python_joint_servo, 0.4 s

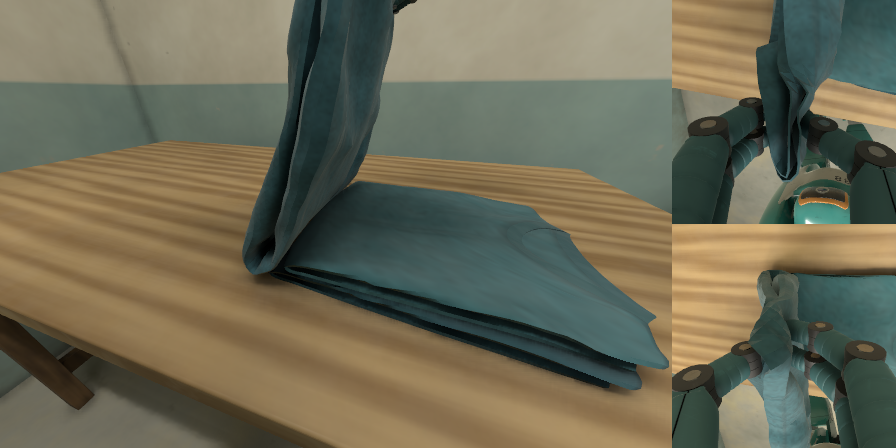R joints 122 57 -71 76 -72 92 -19, 585 -115 297, 9 22 -97, -35 -91 -23, 3, tips 0 -14 145, 12 7 146, -12 5 147. L joints 139 33 -74 95 -66 107 -17, 384 -26 301, 9 23 -97, -34 -91 -25, 3, tips 0 15 145, 12 -5 147, -12 -5 147. Torso joints 412. Base. Head -5 30. Camera 190 -8 187, 86 -8 -50, -9 -100 0
right.servo_j([2.137, 0.991, -1.238, 1.332, -1.256, 1.610, -0.327])
right.gripper.move(0.003)
right.move_thumb(0.000, -0.014, 0.145)
right.move_index(0.012, 0.007, 0.146)
right.move_middle(-0.012, 0.005, 0.147)
left.servo_j([2.420, 0.572, -1.295, 1.661, -1.156, 1.860, -0.297])
left.gripper.move(0.003)
left.move_thumb(0.000, 0.015, 0.145)
left.move_index(0.012, -0.005, 0.147)
left.move_middle(-0.012, -0.005, 0.147)
torso.move(0.412)
base.move(0.000, 0.000, 0.000)
head.move(-0.088, 0.522)

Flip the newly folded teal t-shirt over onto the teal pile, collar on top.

right.servo_j([2.136, 0.993, -1.238, 1.334, -1.256, 1.609, -0.327])
right.gripper.move(0.000)
right.move_thumb(0.000, 0.001, 0.138)
right.move_index(0.012, -0.004, 0.141)
right.move_middle(-0.012, -0.008, 0.141)
left.servo_j([2.420, 0.570, -1.294, 1.660, -1.155, 1.861, -0.297])
left.gripper.move(0.000)
left.move_thumb(0.000, -0.001, 0.138)
left.move_index(0.012, 0.008, 0.140)
left.move_middle(-0.012, 0.007, 0.140)
base.move(-0.013, -0.030, 0.000)
